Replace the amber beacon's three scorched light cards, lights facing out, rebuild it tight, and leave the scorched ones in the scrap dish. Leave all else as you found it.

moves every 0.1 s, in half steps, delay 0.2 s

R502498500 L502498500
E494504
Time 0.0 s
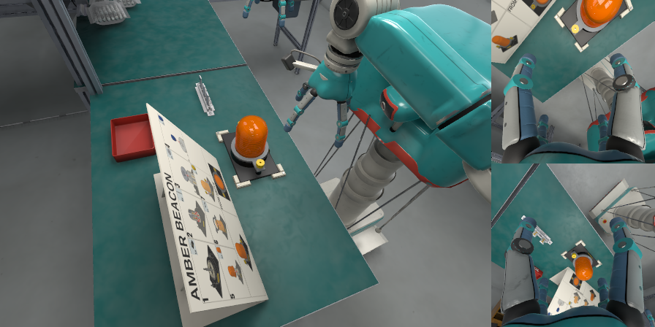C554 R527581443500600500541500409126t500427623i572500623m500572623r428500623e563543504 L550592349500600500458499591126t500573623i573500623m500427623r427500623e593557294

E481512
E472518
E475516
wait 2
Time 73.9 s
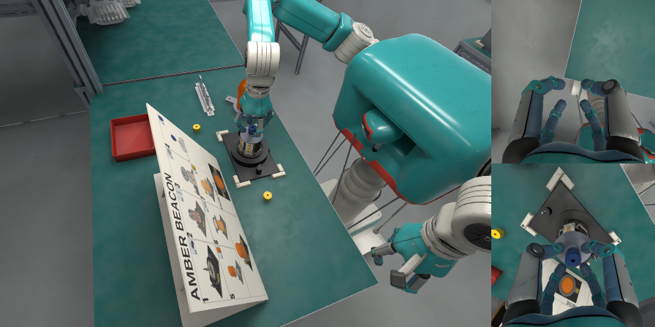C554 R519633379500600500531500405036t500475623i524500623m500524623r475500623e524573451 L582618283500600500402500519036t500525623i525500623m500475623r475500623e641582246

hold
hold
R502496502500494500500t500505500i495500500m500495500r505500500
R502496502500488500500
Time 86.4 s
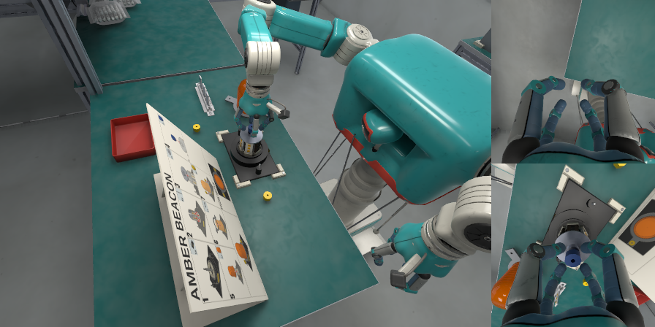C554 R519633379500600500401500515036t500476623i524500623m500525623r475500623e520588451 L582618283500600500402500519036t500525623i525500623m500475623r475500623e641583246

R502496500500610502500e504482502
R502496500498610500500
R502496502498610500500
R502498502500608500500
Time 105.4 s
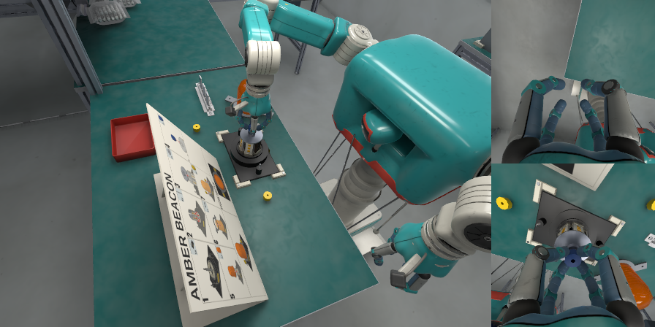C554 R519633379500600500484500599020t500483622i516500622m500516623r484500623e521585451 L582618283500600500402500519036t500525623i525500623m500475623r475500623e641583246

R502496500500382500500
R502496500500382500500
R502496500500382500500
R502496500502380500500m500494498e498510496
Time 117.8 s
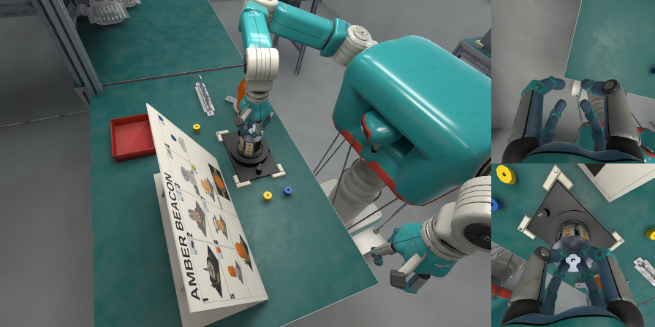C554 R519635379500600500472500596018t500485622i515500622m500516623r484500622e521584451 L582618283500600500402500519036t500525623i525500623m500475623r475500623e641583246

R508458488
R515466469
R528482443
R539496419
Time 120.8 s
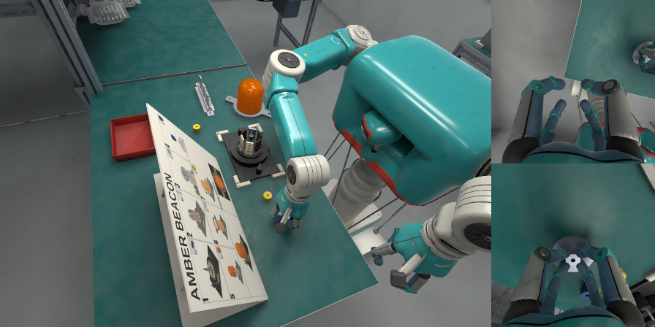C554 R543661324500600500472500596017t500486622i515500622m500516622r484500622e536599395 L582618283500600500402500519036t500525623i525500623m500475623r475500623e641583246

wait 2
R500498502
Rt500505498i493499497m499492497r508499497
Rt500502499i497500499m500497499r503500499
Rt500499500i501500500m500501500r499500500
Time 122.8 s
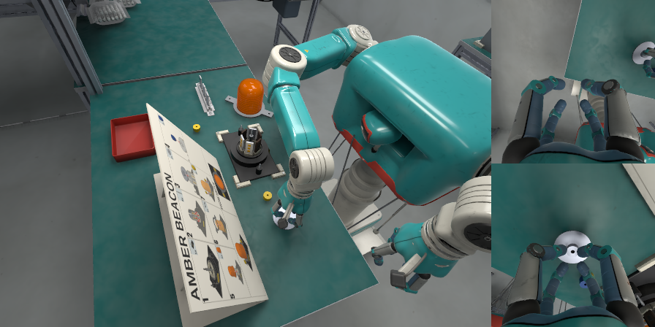C554 R543653324500600500472500596023t500480621i516500620m500516620r482500620e536594396 L582618283500600500402500519036t500525623i525500623m500475623r475500623e641583246

Rm500504501
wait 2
Rt500494502i509500503m500506502r491500503
Rt500479505i528500504m500518504r469500504
Rt500465503i549500498m500535503r448500497
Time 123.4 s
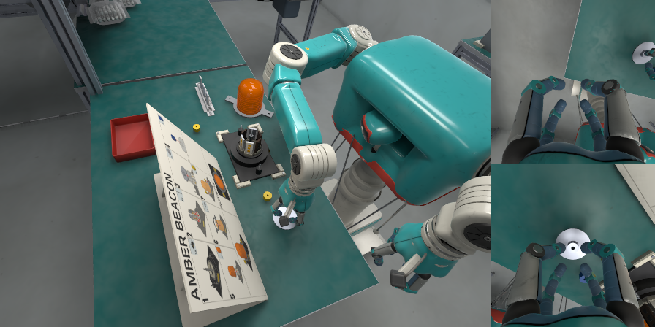C554 R543652324500600500472500596036t500475623i525500623m500525623r475500623e537594396 L582618283500600500402500519036t500525623i525500623m500475623r475500623e641583246

Rt500463499i556500488m500536500r445500488
Rt500473496i541500486m500532496
Rr480500490
Rt500492498i511500493r489500493
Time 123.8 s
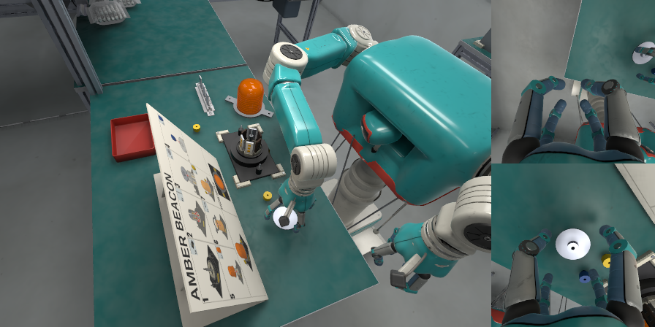C554 R543652324500600500472500596107t500438626i576500622m500559627r423500621e537594396 L582618283500600500402500519036t500525623i525500623m500475623r475500623e641583246

Ri508500494r491500493
Rt500497499i507500495
R500494502t500503500i505500496m500497500r496500496
R498478508498508498500t500512500m500488500
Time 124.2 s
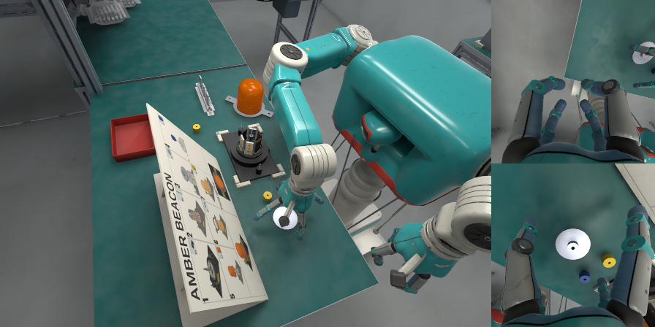C554 R543652324500600500472500596126t500427624i592500612m500572623r407500611e537594396 L582618283500600500402500519036t500525623i525500623m500475623r475500623e641583246

R497454518496516498500t500512500m500488500
R491426530494528498500t500510499m500489499
R488404544492538496500t500507499m500489499
R480408567488554490500t500506500m500489500
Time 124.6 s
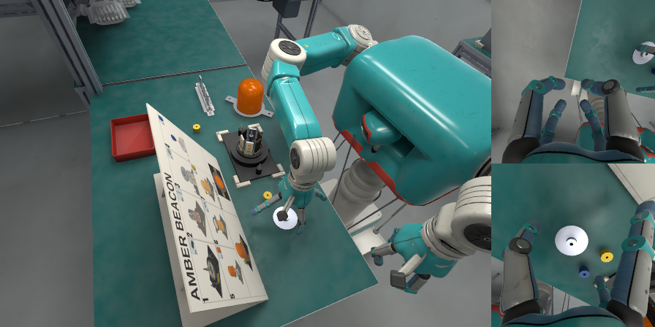C554 R543646326501600498480502598109t500438624i596500608m500561624r404500608e534589401 L582618283500600500402500519036t500525623i525500623m500475623r475500623e641583246

R473426589486566488500t500506500m500488500
R466454609483576485500t500506500m500487500
R464478621483582479500t500507500m500488500
R462494627485586475500t500508500m500488500
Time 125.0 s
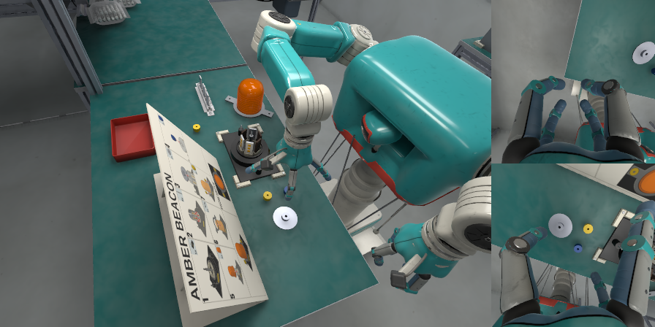C554 R538628341504599487523512597089t500446623i596500608m500548623r404500608e524581424 L582618283500600500402500519036t500525623i525500623m500475623r475500623e641583246

R462498627487584470500t500508500m500488500
R464502619489578470500t500508500m500488500
R468506607491570470500t500509500m500488500
R477512579493552476500t500512500m500488500e525508599
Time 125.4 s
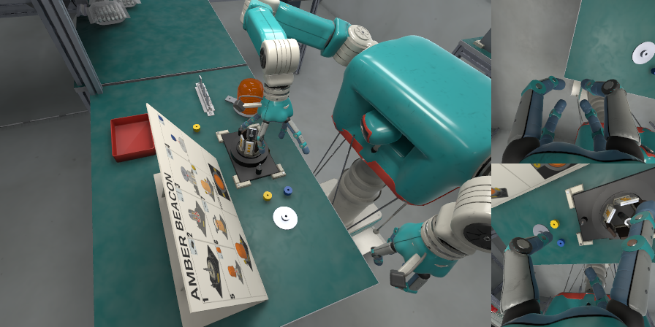C554 R530627368510595471577511563065t500455623i596500608m500534623r404500608e522584459 L582618283500600500402500519036t500525623i525500623m500475623r475500623e641583246

R486518549498532486500t500512500m500488500e520502561
R495514522500514494500t500512500m500488500e509504526
Rt500513500m500494500
Rt500513500m500494500
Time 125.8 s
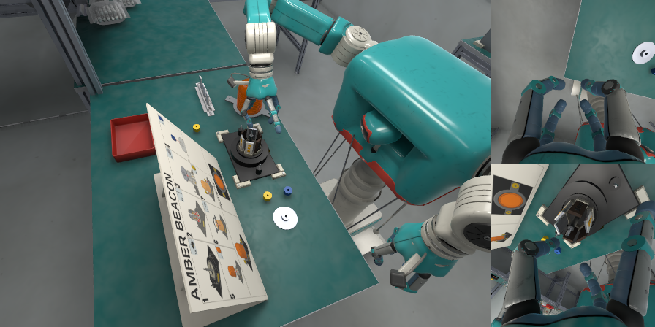C554 R525631383512592463594500533039t500469623i596500608m500521623r404500608e526585474 L582618283500600500402500519036t500525623i525500623m500475623r475500623e641584246

Rt500513500
Rt500502499m500494498
Rt500503500m500498500
Rt500503499m500496499
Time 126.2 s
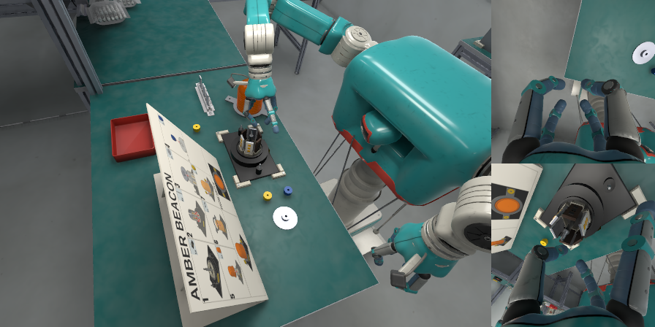C554 R525631383513592463595500533017t500484624i596500608m500514624r404500608e526585474 L582618283500600500402500519036t500525623i525500623m500475623r475500623e641584246

Rt500507498i498500502m500493497r501500501
Rt500501500i499500500m500500499r499500500
Rt500501501m500503501
R500500502i501500499
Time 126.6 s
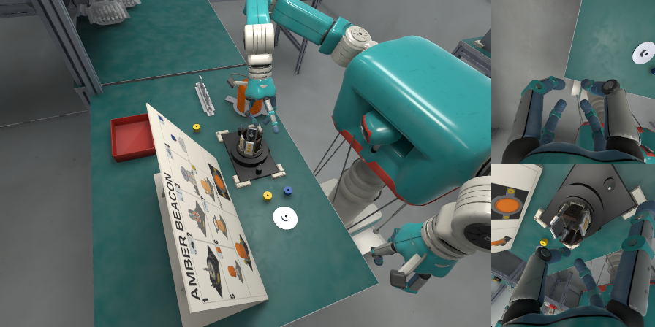C554 R525631383513592463595500533007t500488622i596500609m500508622r404500609e526585474 L582618283500600500402500519036t500525623i525500623m500475623r475500623e641584246

R500514502i503500497
R500532502i503500497
R500538502i503500497
R500536502
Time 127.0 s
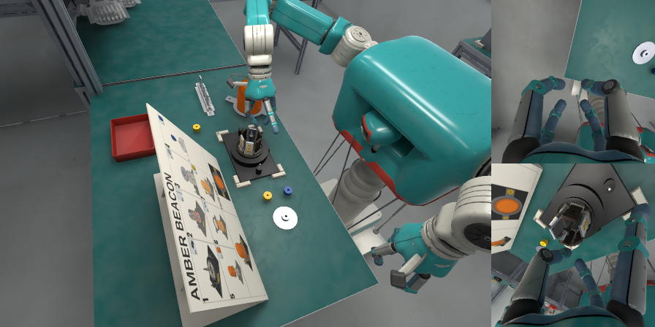C554 R525633383513592463595500533011t500488623i594500611m500512623r403500608e526587475 L582618283500600500402500519036t500525623i525500623m500475623r475500623e641584246

R502528502
R502520502
R502512502
hold
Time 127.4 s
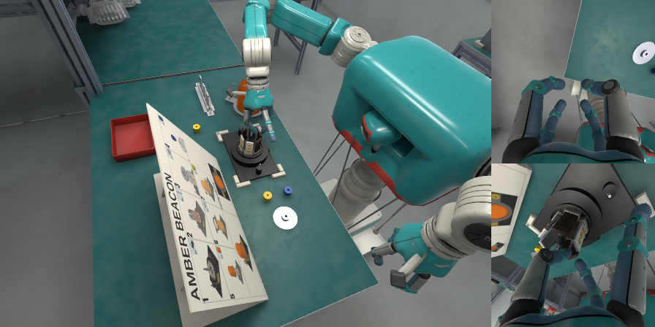C554 R525641383513592463594500533012t500488623i593500611m500513623r403500608e525590475 L582618283500600500402500519036t500525623i525500623m500475623r475500623e641584246

hold
R500496500
Rt500504500i503500497m500497500
Rt500506500m500495500
Rm500495500
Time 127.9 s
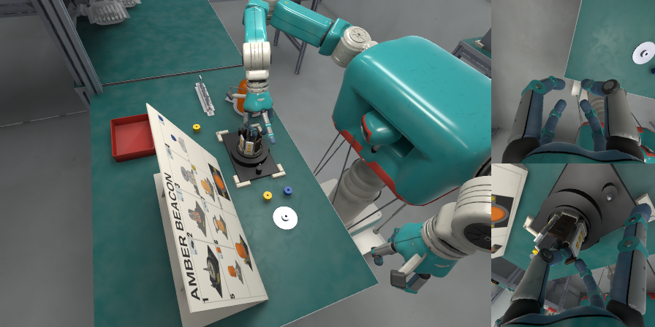C554 R525642383513592463594500533011t500488624i593500611m500512623r403500608e525590475 L582618283500600500402500519036t500525623i525500623m500475623r475500623e641584246

Rt500506500m500494500
R502494502t500503499m500497499
R502484502t500505497i503500497m500492496r501500501
R502470500t500509494i501500500m500486491r504500503
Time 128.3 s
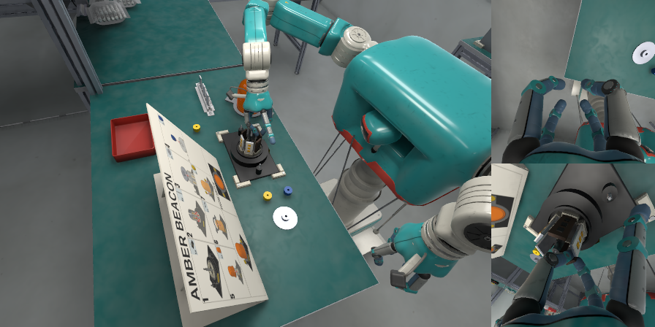C554 R525642383513592463594500533002t500493624i593500612m500509625r403500608e525590475 L582618283500600500402500519036t500525623i525500623m500475623r475500623e641584246

R500450500t500512492i497500502m500483488r506500505
R500434502t500511493i495500503
R500420502t500512493i495500504m500483490r505500504
R496412502i494500504r505500504
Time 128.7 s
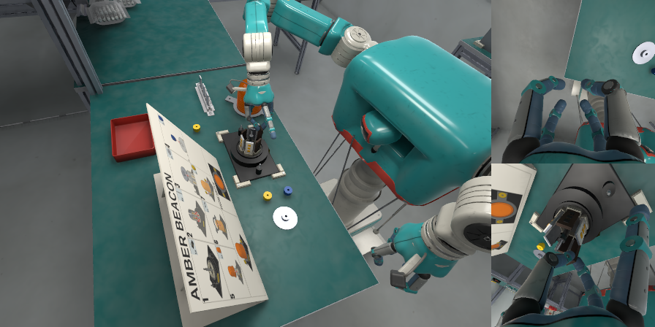C554 R525632383512592463595500533000t500495623i590500614m500508623r408500612e526587475 L582618283500600500402500519036t500525623i525500623m500475623r475500623e641584246

R476426505502500506500i494500504r505500504
R454452510502502512500r506500504
R425476517505504518500t500511493i495500503m500483489e504486500
R401492523507504522500i495500503r503500502
